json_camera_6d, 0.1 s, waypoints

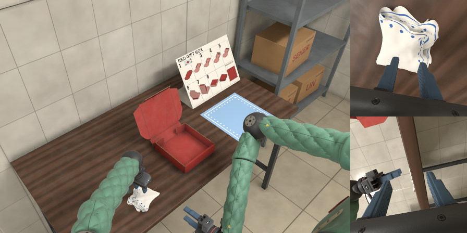R 50 411 1342, -75 -43 51, 2 75 66, 58. L -148 308 1377, 9 65 75, -87 -33 38, 32. Base. Camera 1214, 0 -74 -68
{"right": {"position": [0.050, 0.411, 1.342], "rotation": [0.665, -0.502, 0.553, 0.018, 0.751, 0.660], "gripper": 0.058}, "left": {"position": [-0.148, 0.308, 1.377], "rotation": [-0.493, 0.686, -0.534, -0.865, -0.326, 0.380], "gripper": 0.032}, "base": [0.000, 0.000, 0.000]}

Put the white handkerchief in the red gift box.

{"right": {"position": [0.050, 0.414, 1.344], "rotation": [0.665, -0.502, 0.553, 0.000, 0.741, 0.672], "gripper": 0.058}, "left": {"position": [-0.148, 0.309, 1.377], "rotation": [-0.493, 0.691, -0.529, -0.866, -0.332, 0.373], "gripper": 0.032}, "base": [0.000, 0.000, 0.000]}
